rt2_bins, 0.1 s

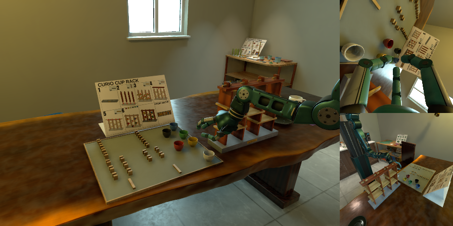R 569 134 157, 79 28 -55, 59 -12 79, 26, tips 0 -21 153, 18 11 153, -19 11 153. Base. Camera -46 772 605, 74 -55 -39, -59 -80 2

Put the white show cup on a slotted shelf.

0 125 127 123 135 130 117 209 128 128 128 128 128 128 128 128 128 128 128 128
